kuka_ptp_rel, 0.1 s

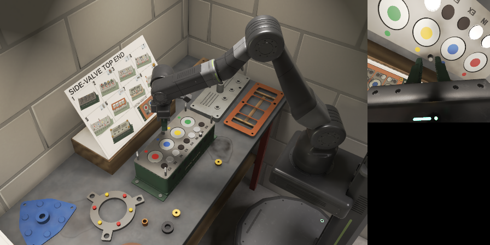R joints -32 44 73 0 63 -4, 574 243 157, 1 0 -100, -58 81 0, 25. Torso joints 463. Base. Camera -27 995 1149, 39 -58 -71, -82 -57 0

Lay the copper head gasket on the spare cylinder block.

PTP_REL {A1 1.23, A2 -2.08, A3 2.71, A4 -0.03, A5 -0.60, A6 0.48}
